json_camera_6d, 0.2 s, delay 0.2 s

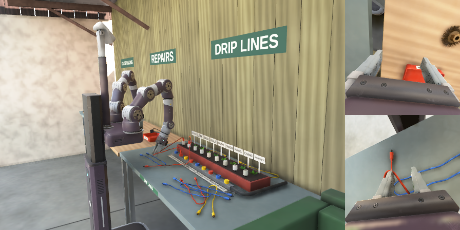R -120 268 1783, -42 90 -10, -28 -2 96, 42. L -297 108 2287, 3 99 16, -46 -13 88, 94. Base. Camera 636, -4 -98 -17
{"right": {"position": [-0.120, 0.268, 1.783], "rotation": [-0.862, -0.432, -0.265, -0.282, -0.024, 0.959], "gripper": 0.042}, "left": {"position": [-0.297, 0.108, 2.287], "rotation": [-0.887, 0.101, -0.450, -0.460, -0.131, 0.878], "gripper": 0.094}, "base": [0.000, 0.000, 0.000]}

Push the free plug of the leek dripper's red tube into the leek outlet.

{"right": {"position": [-0.127, 0.265, 1.779], "rotation": [-0.877, -0.400, -0.266, -0.281, -0.021, 0.960], "gripper": 0.047}, "left": {"position": [-0.303, 0.106, 2.281], "rotation": [-0.887, 0.109, -0.449, -0.460, -0.133, 0.878], "gripper": 0.094}, "base": [0.000, 0.000, 0.000]}
